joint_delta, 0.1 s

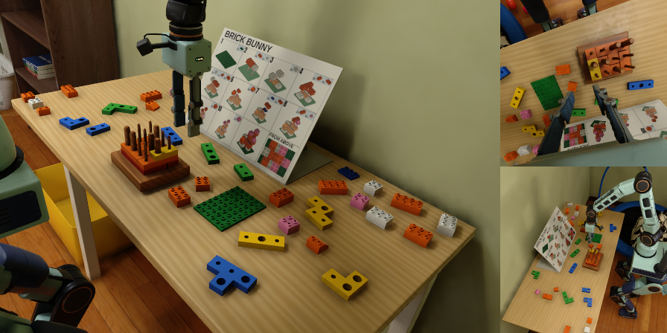R joints 26 18 28 120 -12 45 13, 427 -7 153, -1 0 -100, 4 100 0, 46. Torso joints 294. Base. Camera -13 -661 539, 60 60 -53, 74 -67 7

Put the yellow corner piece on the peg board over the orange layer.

R560507484488509505411527 B500500500
